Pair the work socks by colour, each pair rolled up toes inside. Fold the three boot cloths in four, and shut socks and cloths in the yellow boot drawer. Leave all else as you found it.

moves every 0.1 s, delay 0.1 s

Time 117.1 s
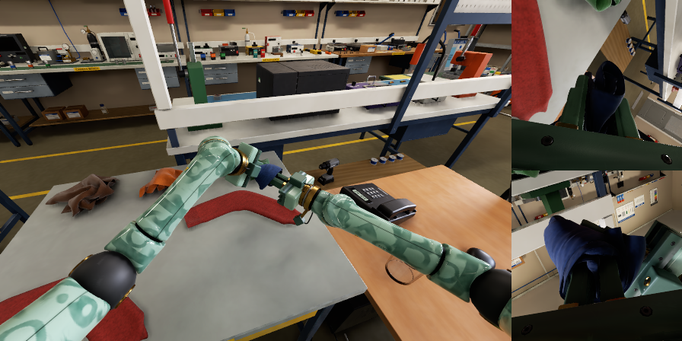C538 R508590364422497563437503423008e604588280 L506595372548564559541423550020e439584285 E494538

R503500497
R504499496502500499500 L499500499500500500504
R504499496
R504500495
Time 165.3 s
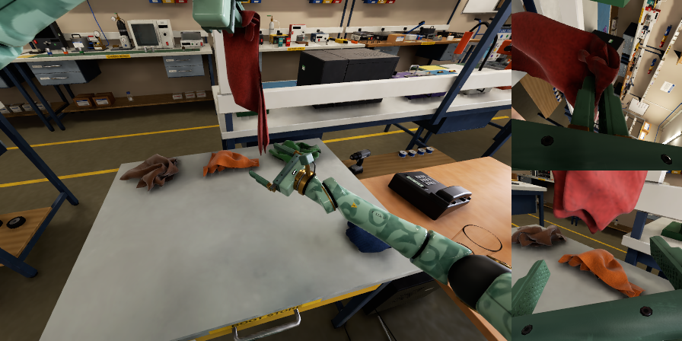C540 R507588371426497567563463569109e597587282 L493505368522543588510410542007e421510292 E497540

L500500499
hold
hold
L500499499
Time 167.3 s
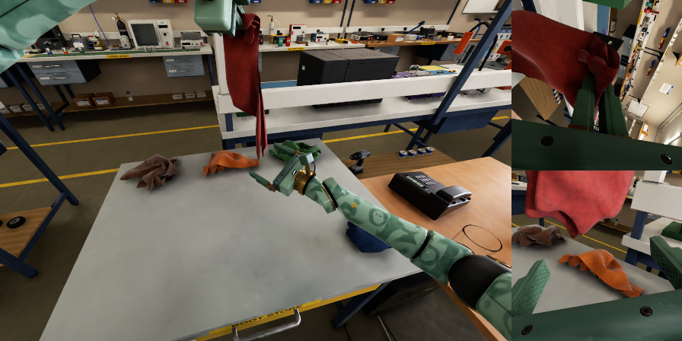C540 R507588371426497567563463569109e597587282 L493505368521543588510410542007e421510292 E497540

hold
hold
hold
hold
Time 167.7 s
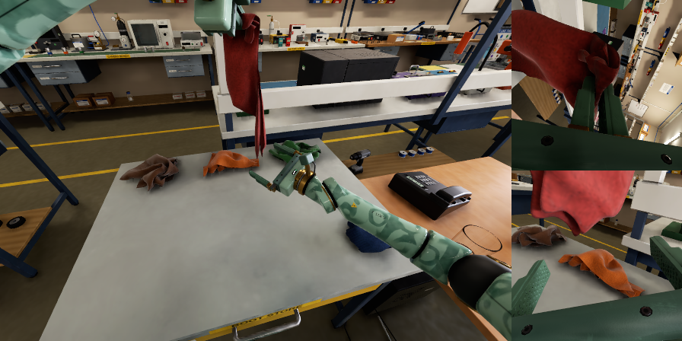C540 R507588371426497567563463569109e597587282 L493505368521543588510410542007e421510292 E497540

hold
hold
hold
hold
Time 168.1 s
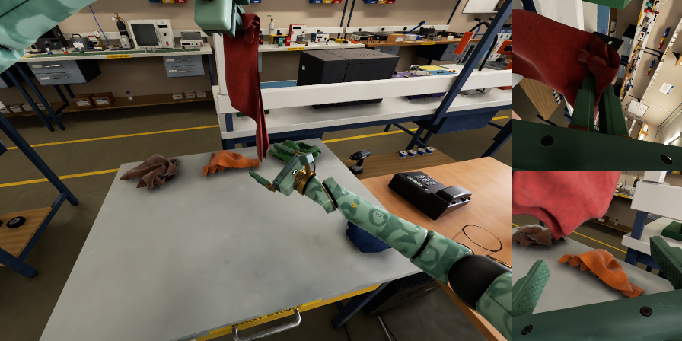C540 R507588371426497567563463569109e597587282 L493505368521543588510410542007e421510292 E497540

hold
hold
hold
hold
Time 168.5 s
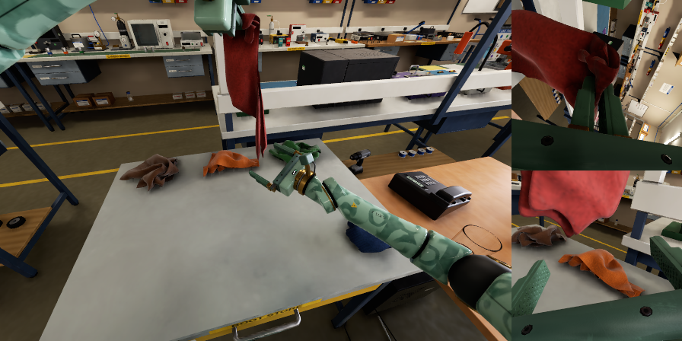C540 R507588371426497567563463569109e597587282 L493505368521543588510410542007e421510292 E497540

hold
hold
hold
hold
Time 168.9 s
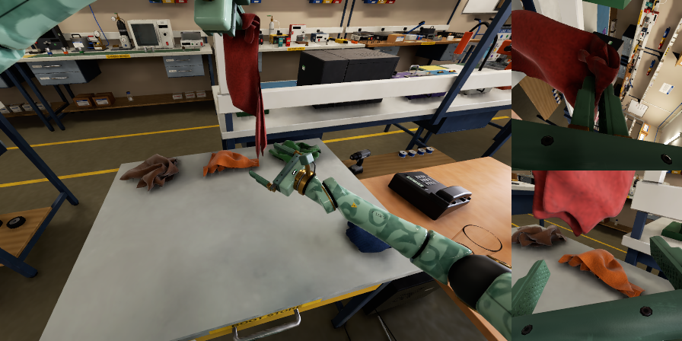C540 R507588371426497567563463569109e597587282 L493505368521543588510410542007e421510292 E497540

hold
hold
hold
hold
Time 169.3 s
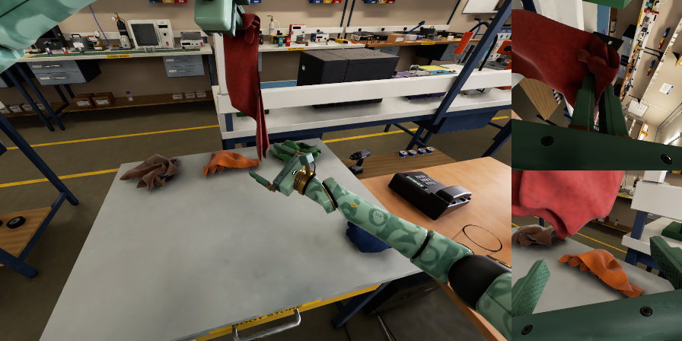C540 R507588371426497567563463569109e597587282 L493505368521543588510410542007e421510292 E497540

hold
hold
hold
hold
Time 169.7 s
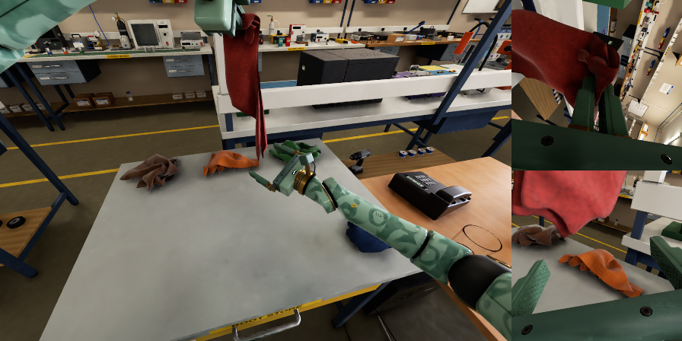C540 R507588371426497567563463569109e597587282 L493505368521543588510410542007e421510292 E497540

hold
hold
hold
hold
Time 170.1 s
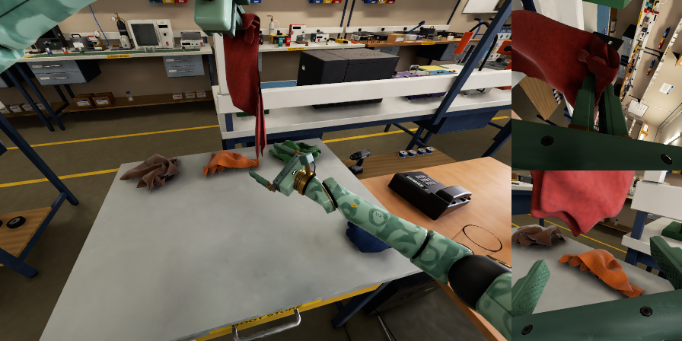C540 R507588371426497567563463569109e597587282 L493505368521543588510410542007e421510292 E497540

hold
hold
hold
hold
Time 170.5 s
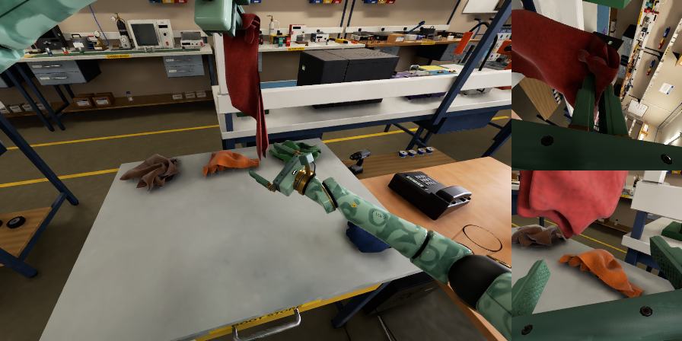C540 R507588371426497567563463569109e597587282 L493505368521543588510410542007e421510292 E497540

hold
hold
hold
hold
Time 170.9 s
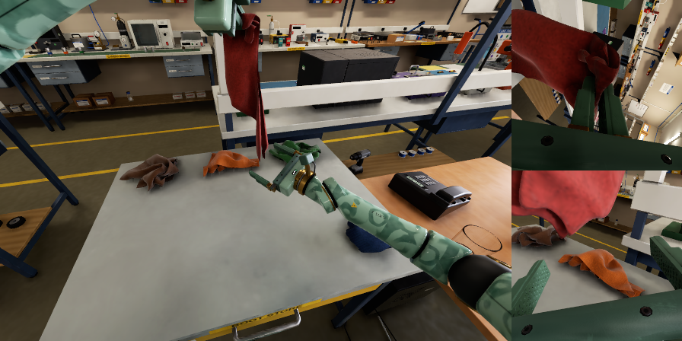C540 R507588371426497567563463569109e597587282 L493505368521543588510410542007e421510292 E497540

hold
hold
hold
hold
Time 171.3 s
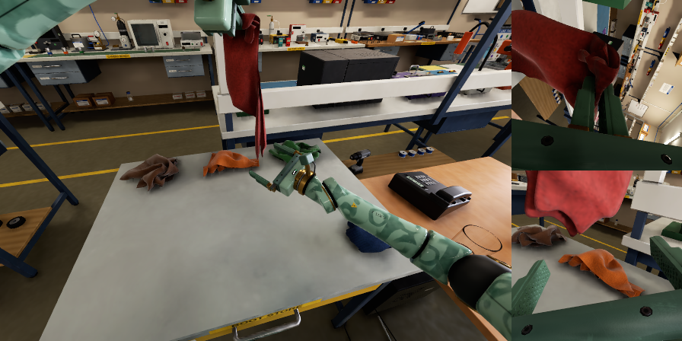C540 R507588371426497567563463569109e597587282 L493505368521543588510410542007e421510292 E497540

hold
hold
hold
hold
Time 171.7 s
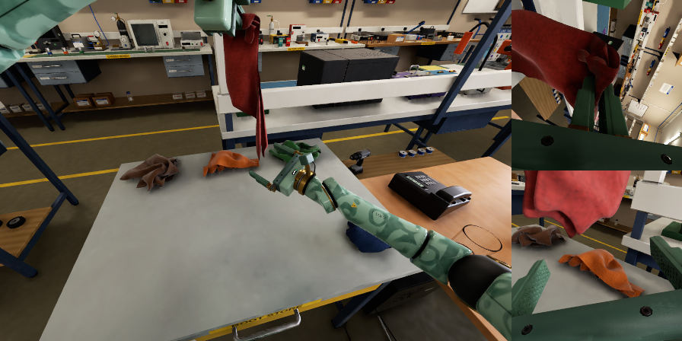C540 R507588371426497567563463569109e597587282 L493505368521543588510410542007e421510292 E497540

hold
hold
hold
L500499500501501501500
L501499500501501503500
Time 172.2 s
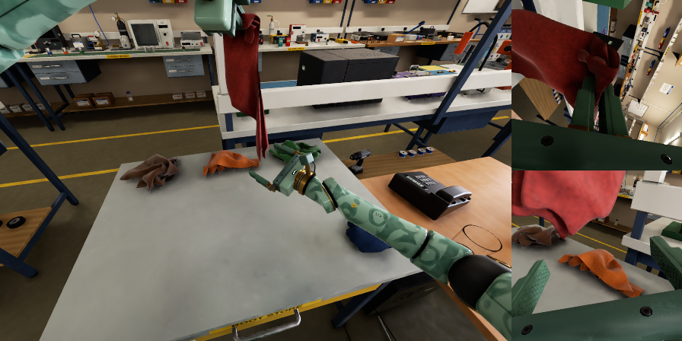C540 R507588371426497567563463569109e597587282 L493505368521543588510410541007e421510292 E497540

L502499500501501505500
L503499500501502506500
L502499500502502507500
L502500500502502507500
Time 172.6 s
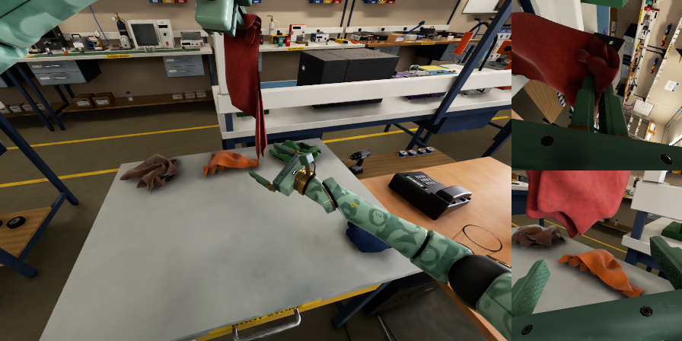C540 R507588371426497567563463568109e597587282 L494505369521543588517410540007e422510292 E497540

L502500500502502507500
L502499501502502507500
L502499501502502507500
L502499500502502507500
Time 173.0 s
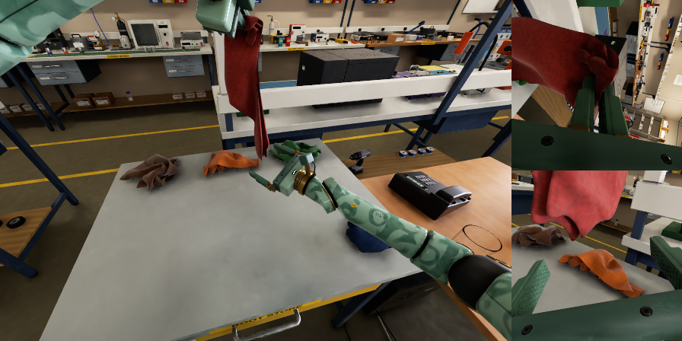C540 R507588371426497567563463569109e597587282 L495505370518543589529412537007e424509293 E497540

L503499500502502507500
L503499500501502507500
L502499500501502507500
L502499500502502507500
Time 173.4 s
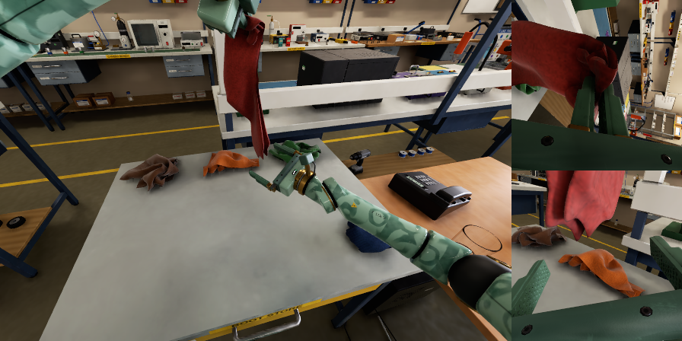C540 R507588371426497567563463569109e597587282 L496505370517543589538414534007e426508293 E497540

L502499500502502505500
L501499500501501503500
hold
L500499499500500501500
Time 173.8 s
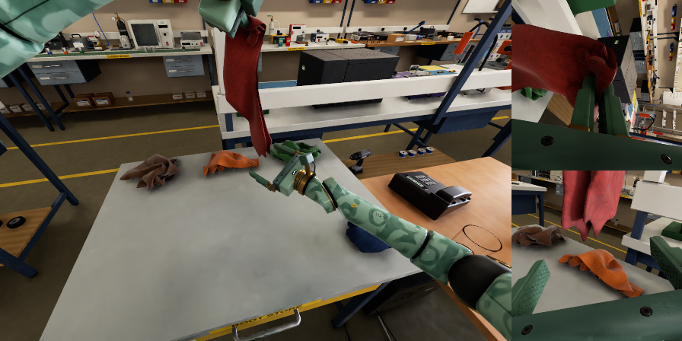C540 R507588371426497567563463569109e597587282 L497505370516542589546417531007e427508293 E497540

hold
hold
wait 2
L501502499
L502505498
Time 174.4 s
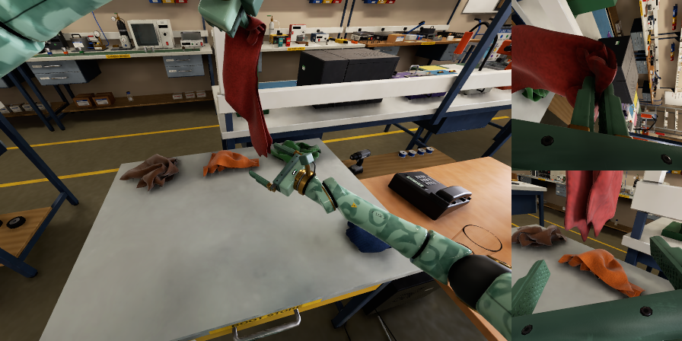C540 R507588371426497567563463569109e597587282 L497505370515543589546417532007e427508293 E497540

L504507497
L504508496
L504510496
L504510497
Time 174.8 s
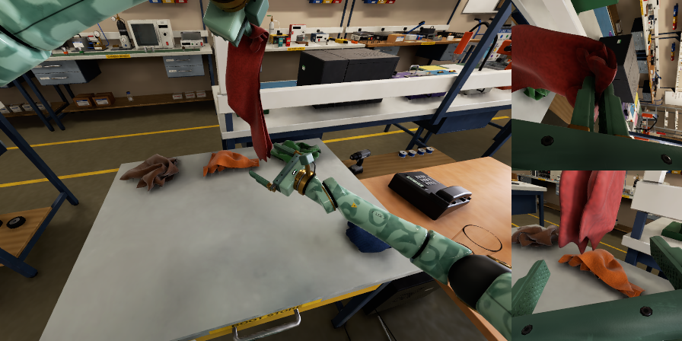C540 R507588371426497567563463569109e597587282 L498509369515542589546417532007e427509293 E497540

L504510497
L504509496501501501500
L503507497
L502505498
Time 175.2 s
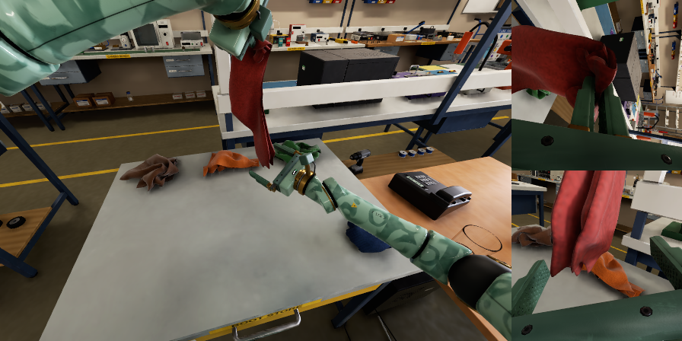C540 R507588371426497567563463569109e597587282 L500513368516542590547417530007e427511294 E497540

hold
hold
hold
hold
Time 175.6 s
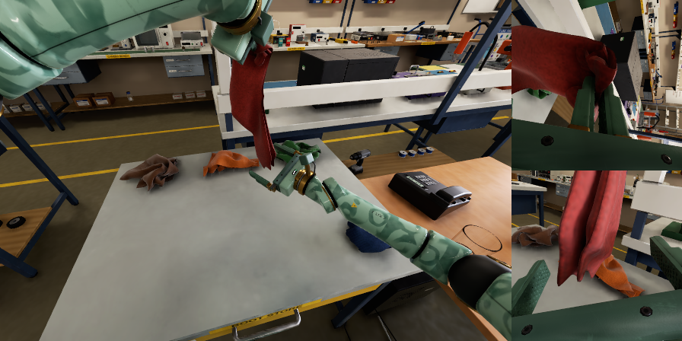C540 R507588371426497567563463569109e597587282 L501514368516542589547417531007e427512294 E497540

hold
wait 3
R500499499500500500494
hold
R500500500500500500494
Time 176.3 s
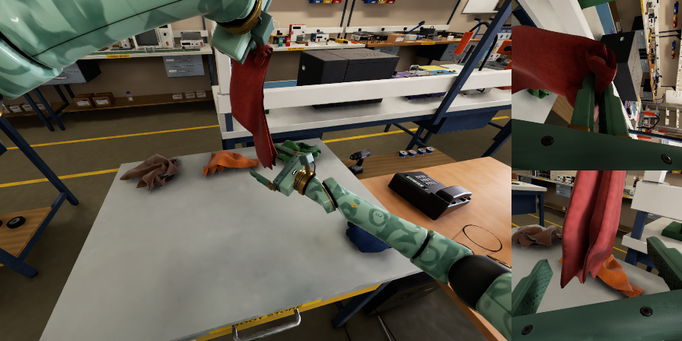C540 R507588371426497567563463569103e597587282 L501514368516542589547417531007e427512294 E497540

hold
R500499499500500500494
hold
R500499499500500500494
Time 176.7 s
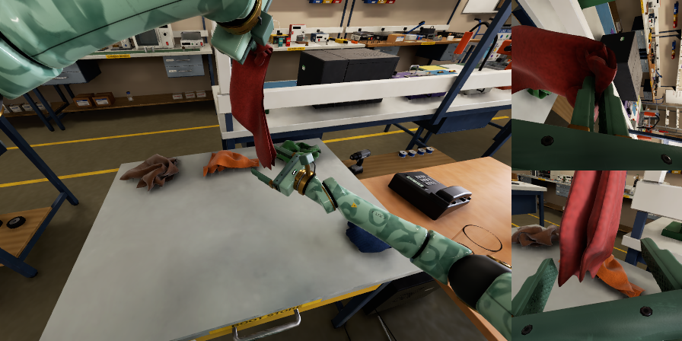C540 R507588371426497567563463569091e597587282 L501514368516542589547417531007e427512294 E497540

hold
R500499500500500500494
hold
R500500499501500500494
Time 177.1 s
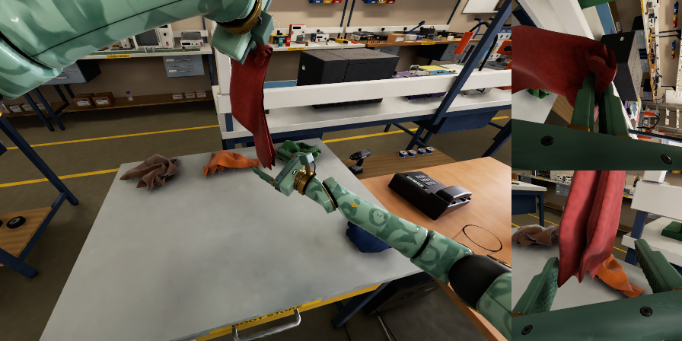C540 R507588371426497567563463569079e597587282 L501514368516542589547417531007e427512294 E497540

hold
R500499499500500500494
R500499500
R500499500500500500494
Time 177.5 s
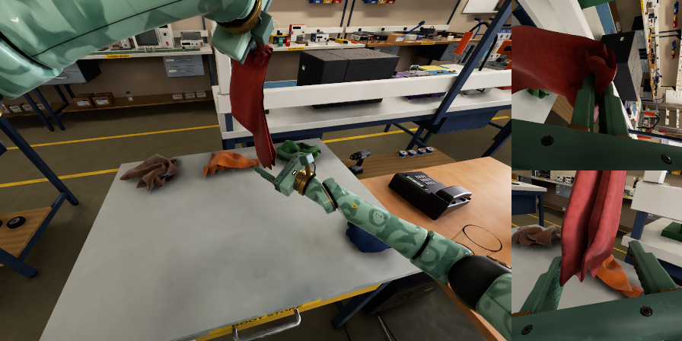C540 R507588371426497567563463568067e597587282 L501514368516542589547417531007e427512294 E497540

hold
R500499499500500500494
hold
R500500499500500500494
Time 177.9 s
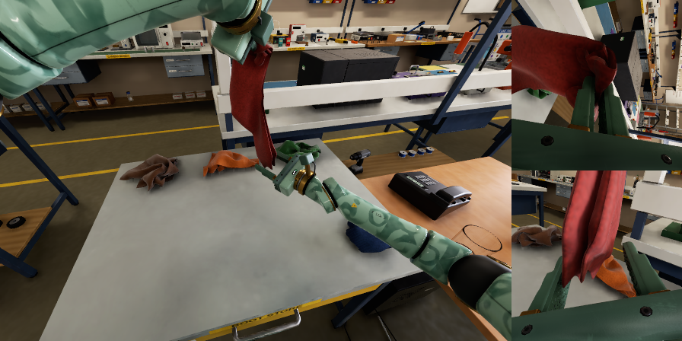C540 R507588371426497567563463568055e597587282 L501514368516542589547417531007e427512294 E497540

hold
R500499500500500500494
R500499500
R500500499500500500494
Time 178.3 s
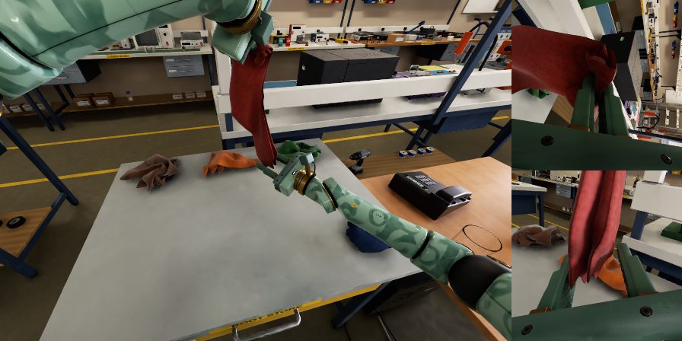C540 R507588371425497567563463568043e597587282 L501514368516542589547417531007e427512294 E497540

R500500499
R500499499500500500494
hold
R500499500500500500494
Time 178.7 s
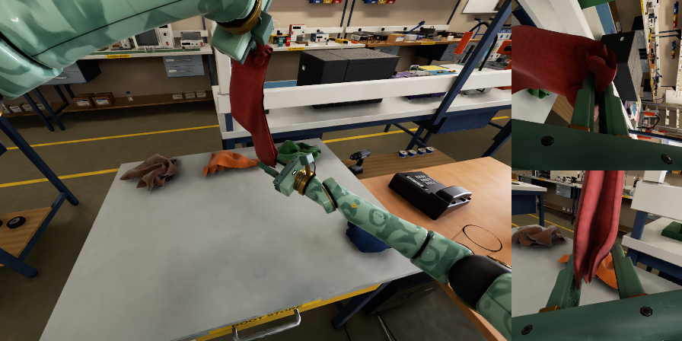C540 R507588371426497567563463569031e597587282 L501514368516542589547417531007e427512294 E497540

hold
R500499499500500500494
hold
R500500499500500500494
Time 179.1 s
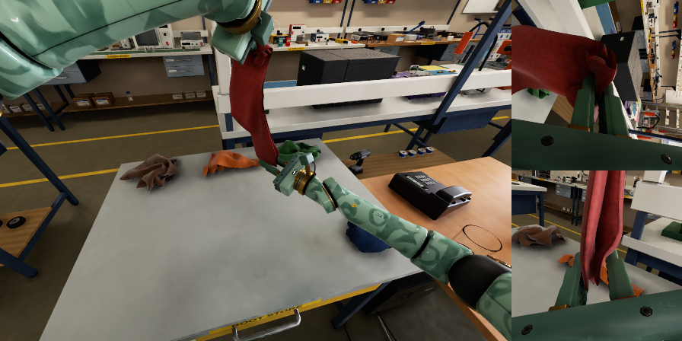C540 R507588371426497567563463569019e598587282 L501514368516542589547417531007e427512294 E497540

hold
R499499500500500500495
hold
R500499499500500500497
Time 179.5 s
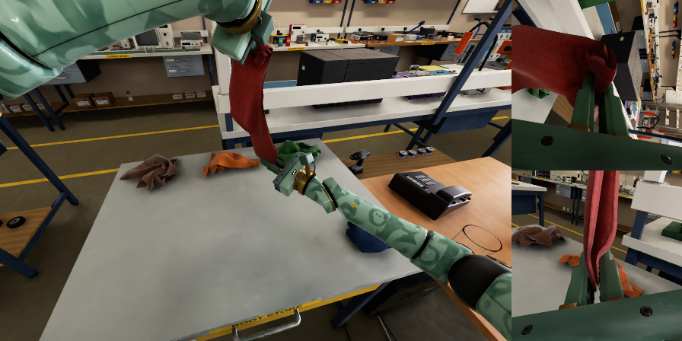C540 R506588371426497567563463569007e597587282 L501514368516542589547417531007e427512294 E497540

hold
hold
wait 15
R500500500489500510490 L501501495499502498500
R500500500477500521500 L502502491499504497500
